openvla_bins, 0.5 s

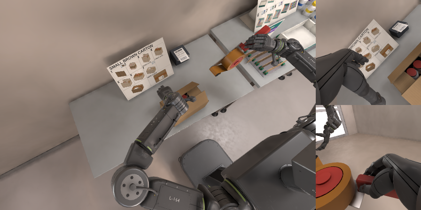R 436 -286 730, -87 -12 48, -49 0 -87, 16, tips 12 22 104, 19 50 105, 4 51 105, -9 52 102, -23 52 92. L 53 -35 737, 7 32 95, 39 86 -32, 81, tips 13 11 103, 18 -87 105, 3 -89 105, -11 -90 102, -23 -88 86. Base. Camera 1061, -8 -32 -95

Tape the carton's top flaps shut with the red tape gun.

131 141 166 128 128 128 3 129 128 127 128 128 128 128 128 128 128 129 129 128 128 128 131 141 166 128 128 128 255 128 128 128 128 128 128 128 128 128 128 128 128 128 128 128 128 128 128
